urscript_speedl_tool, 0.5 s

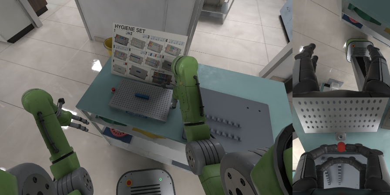R 169 624 365, 11 99 -3, 28 0 96, 14, tips 18 -14 130, 18 16 130, -18 5 130, -18 -5 130. L -367 655 245, 0 100 0, 100 0 10, 126, tips 18 74 147, 18 -74 147, -18 -74 147, -18 74 147. Base. Head -6 57. Camera 1558, 0 84 54, 100 0 0

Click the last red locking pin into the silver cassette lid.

speedl(in_tool([0.012, -0.004, 0.018, 0.00, 0.00, 0.00]), a=5) # right
rq_move(255) # right
set_thumb([0.000, 0.000, 0.000]) # right
set_index([0.000, 0.000, 0.000]) # right
set_middle([0.000, 0.000, 0.000]) # right
set_ring([0.000, 0.000, 0.000]) # right
speedl(in_tool([0.000, 0.000, 0.000, 0.00, 0.00, 0.00]), a=5) # left
rq_move(0) # left
set_thumb([0.000, 0.000, 0.000]) # left
set_index([0.000, 0.000, 0.000]) # left
set_middle([0.000, 0.000, 0.000]) # left
set_ring([0.000, 0.000, 0.000]) # left
set_base([0.000, 0.000, 0.000])
set_head([0.00, 0.00])
